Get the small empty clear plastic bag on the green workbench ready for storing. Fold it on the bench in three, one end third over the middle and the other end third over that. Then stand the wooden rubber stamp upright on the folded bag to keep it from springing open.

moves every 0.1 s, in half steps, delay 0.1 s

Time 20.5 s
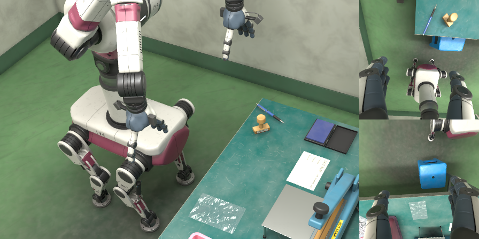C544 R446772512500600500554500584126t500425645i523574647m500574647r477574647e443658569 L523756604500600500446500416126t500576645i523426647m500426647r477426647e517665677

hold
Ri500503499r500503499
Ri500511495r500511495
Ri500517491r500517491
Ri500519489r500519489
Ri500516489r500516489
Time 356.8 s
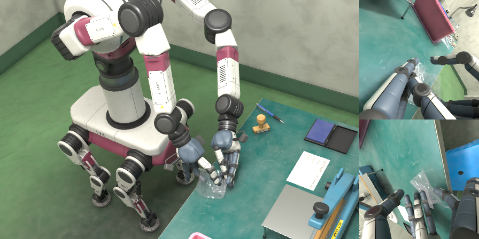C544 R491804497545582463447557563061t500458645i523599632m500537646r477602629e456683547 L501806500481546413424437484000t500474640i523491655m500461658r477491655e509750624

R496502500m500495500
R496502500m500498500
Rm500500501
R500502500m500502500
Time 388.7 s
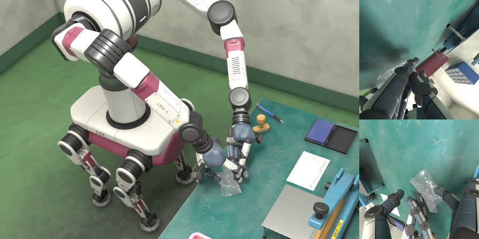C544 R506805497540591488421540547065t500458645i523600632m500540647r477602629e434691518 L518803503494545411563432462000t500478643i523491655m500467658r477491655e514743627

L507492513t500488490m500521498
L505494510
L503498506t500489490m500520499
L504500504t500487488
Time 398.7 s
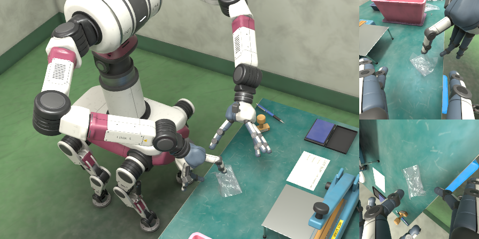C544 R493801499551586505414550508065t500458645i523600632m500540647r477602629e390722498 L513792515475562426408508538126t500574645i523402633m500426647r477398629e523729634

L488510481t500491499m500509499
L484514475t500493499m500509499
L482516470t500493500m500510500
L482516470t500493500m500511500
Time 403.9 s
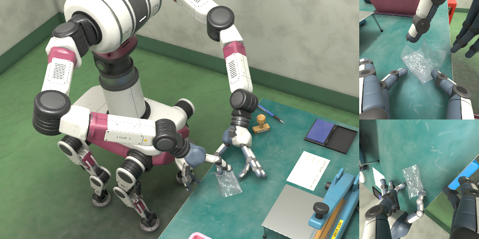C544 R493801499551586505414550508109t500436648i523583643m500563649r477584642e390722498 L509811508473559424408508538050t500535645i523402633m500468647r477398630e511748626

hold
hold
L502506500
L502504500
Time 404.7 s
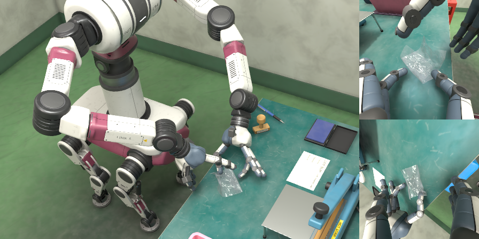C544 R493801499551586505414550508126t500424645i523574647m500573647r477574646e390722498 L509811508474559423408508538050t500535645i523402633m500468647r477398630e512748626

hold
L502502500
Lt500498500
Lt500498499
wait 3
L502500500t500501500m500497500
L502498498
L502496498m500498500e500506502
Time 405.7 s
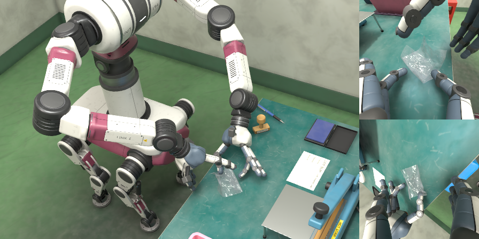C544 R493801499551586505414550508126t500424645i523574647m500573647r477574646e390722498 L509811509474559423408509538051t500535645i523402633m500466647r477398630e512748626

L500494500t500501500e500504502
L502494500e502500502
Lt500501500e500498500
Lt500501500
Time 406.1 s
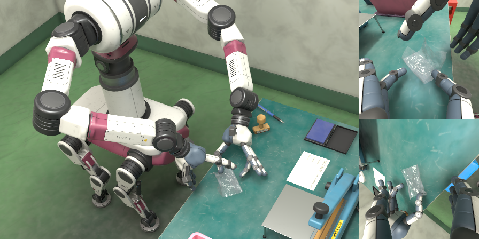C544 R493801499551586505414550508126t500424645i523574647m500573647r477574646e390721498 L509809508474559423408509538053t500536645i523402633m500465647r477398630e512748627

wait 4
L500500500
hold
hold
Rt500504500i500497500m500497500r500496500
Rt500512500i500488500m500489500r500488500
Rt500512500i500488500m500489500r500488500
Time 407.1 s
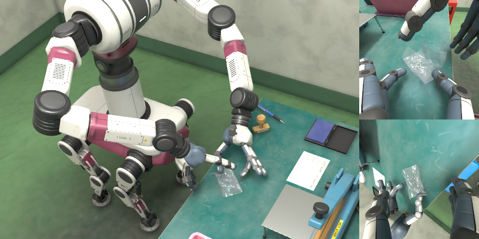C544 R493801499551586505414550508126t500425645i523573647m500573647r477573647e390722498 L509809508474559423408509538053t500536645i523402633m500465647r477398630e512748627

Rt500510500i500489500m500490500r500489500
Rt500507500i500489500m500490500r500489500
Rt500506500i500489500m500490500r500489500
Rt500506500i500489500m500490500r500489500
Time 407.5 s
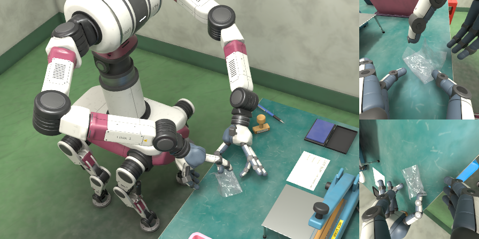C544 R493801499551586505414550508103t500438645i523558647m500559647r477558647e390722498 L509809508474559423408509538053t500536645i523402633m500465647r477398630e512748627

Rt500507500i500489500m500490500r500489500
Rt500508500i500489500m500490500r500488500
Rt500509500i500489500m500490500r500488500
Rt500509500i500495500m500489500r500495500
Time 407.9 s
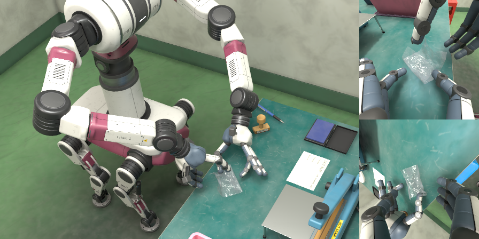C544 R493801499551586505414550508083t500445646i523544647m500546647r477544647e390722498 L509809508474559423408509538053t500536645i523402633m500465647r477398630e512748627

Rt500510500i500495500m500496500r500496500
Rt500510500m500495500
Rt500510499m500497499
Rt500504499i500496499m500494499r500495499
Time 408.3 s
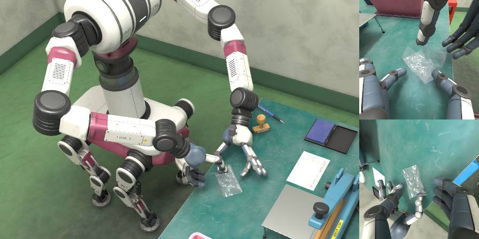C544 R493801499551586505414550508065t500456646i523537647m500538647r477537647e390722498 L509809508474559423408509538053t500536645i523402633m500465647r477398630e512748627

Ri500499500m500499500r500499500
Rt500505500i500497500m500498500r500497500
Rt500503500i500501500m500502500r500501500
Rm500501500
Ri500501500
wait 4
R498502498
hold
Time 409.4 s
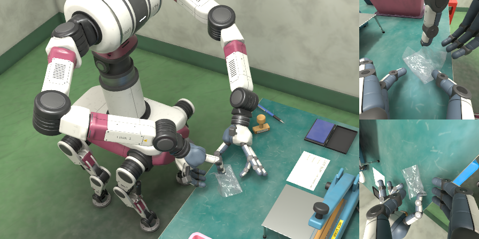C544 R493801499551586505414550508055t500463645i523535647m500535647r477535646e390722498 L509809508474559423408509538053t500536645i523402633m500465647r477398630e512748627

hold
hold
R502502500498502496500
R504502500495502492500
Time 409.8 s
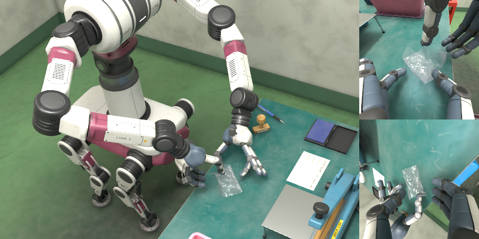C544 R493801499551586505414550508055t500463645i523535647m500535647r477535646e390722498 L509809508474559423408509538053t500536645i523402633m500465647r477398630e512748627

R504506500491502485500
R506506499488504481500
R506506501490504481500
R504504500493502485500
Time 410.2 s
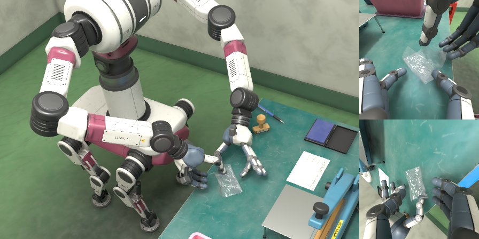C544 R494802499559581499419559506055t500463645i523535647m500535647r477535646e387723498 L509809508474559423408509538053t500536645i523402633m500465647r477398630e512748627

R502502500
hold
hold
R502500500
hold
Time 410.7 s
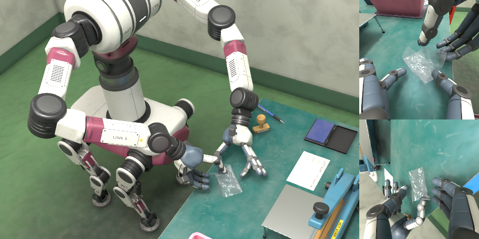C544 R495802499564577496423564505055t500463645i523535647m500535647r477535646e386724498 L509809508474559423408509538053t500536645i523402633m500465647r477398630e512748627

R504500502
R506500503
R508500503
R508500501
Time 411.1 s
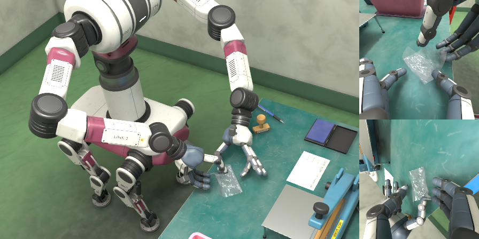C544 R496802499564577496423564505055t500463645i523535647m500535647r477535646e387724498 L509809508474559423408509538053t500536645i523402633m500465647r477398630e512748627

R508498501
R508498501
R508498503
R508500503r500496500
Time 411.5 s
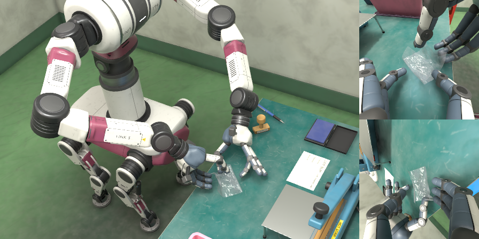C544 R497802499564577496423564505055t500463645i523535647m500535647r477538646e388724498 L509809508474559423408509538053t500536645i523402633m500465647r477398630e512748627

hold
R506500503r500494500
Rr500493500
Rr500492500
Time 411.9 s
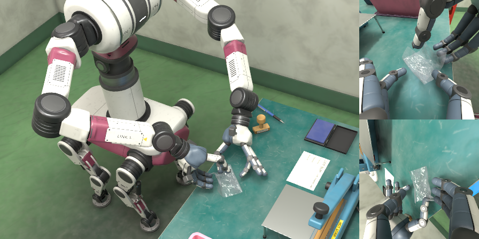C544 R498802499564577496423564505055t500463645i523535647m500535647r477540647e389724498 L509809508474559423408509538053t500536645i523402633m500465647r477398630e512748627

Rr500491500
R504498502r500490500
Rr500490500
Rr500489500
Rr500489499
R504498502500502498500r500488499
hold
Rr500488499
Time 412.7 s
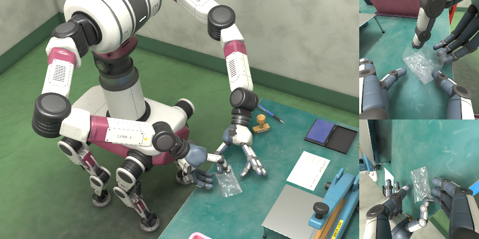C544 R498802499563577496423564505055t500463645i523535647m500535647r477538647e389724498 L509809508474559423408509538053t500536645i523402633m500465647r477398630e512748627

Rr500487498
hold
Rr500487498
Rr500487498
Rr500487498
L500498502
Rr500487498 L500496504
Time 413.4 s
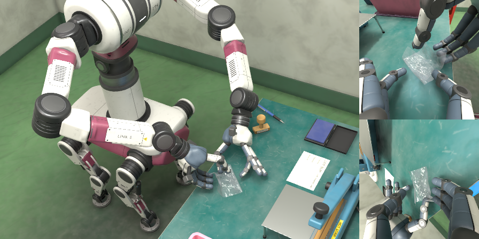C544 R498802499564577495423564505055t500463645i523535647m500535647r477537647e389724498 L509809508474559423408509538053t500536645i523402633m500465647r477398630e512748627

Rr500487498 L499494508
Rr500487498 L501492510
L499492512
L499494516
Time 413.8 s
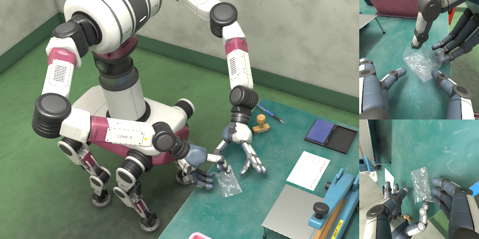C544 R498802499564577495423564505055t500463645i523535647m500535647r477535647e389724498 L509808510474559423408509538053t500536645i523402633m500465647r477398630e514746628

L499494516
L499496516
L497498514
Rr500490498 L499498510
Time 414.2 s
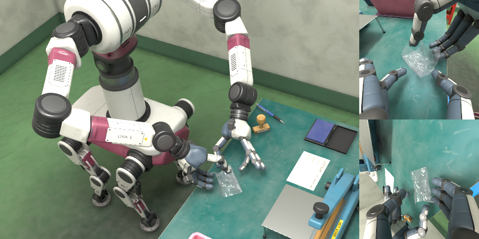C544 R498802499564577495423564505055t500463645i523535647m500535647r477533647e389724498 L509807513474559423408509538053t500536645i523402633m500465647r477398630e518743631

Rr500491498
Rr500493498
hold
Rr500495499
Rr500496499
Rr500497499
L500500502
Rr500498500
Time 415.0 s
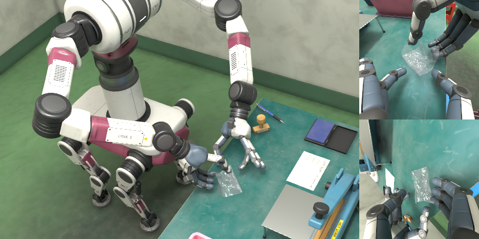C544 R498802499564577495424564505055t500463645i523535647m500535647r477532646e389724498 L509807514474559423408509538053t500536645i523402633m500465647r477398630e519743632

Rr500499500
hold
Rr500499500
Rr500499500
R500500500r500501500
hold
Rr500501500
Rr500502500
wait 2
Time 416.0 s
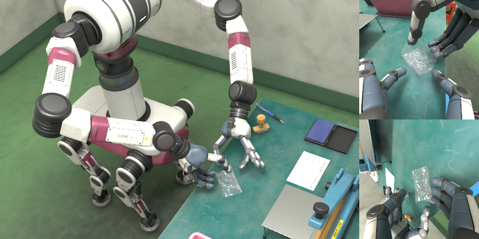C544 R499802499564577496424564505055t500463645i523535647m500535647r477534646e389724498 L509807514474559423408509538053t500536645i523402633m500465647r477398630e519743632

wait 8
R502498502
R504498502
R504498502
R506498503
R506498503
